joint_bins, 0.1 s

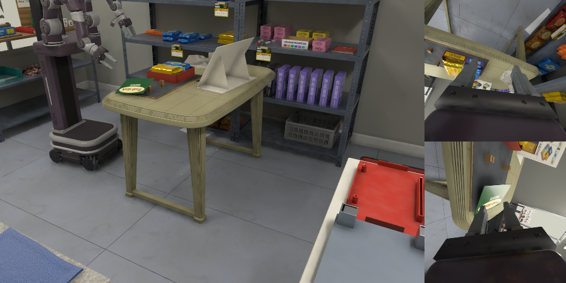R joints 7 15 51 106 -8 -52 73, 524 -221 860, 86 1 -50, 48 31 82, 36. L joints 6 -11 23 135 1 5 -1, 379 221 949, 47 5 -88, -10 99 0, 74. Torso joints 627. Base. Camera 1835 -1927 1370, -32 83 -45, 93 36 1

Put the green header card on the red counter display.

130 142 134 115 122 108 150 99 128 128 128 128 128 128 128 202 128 128 128 128
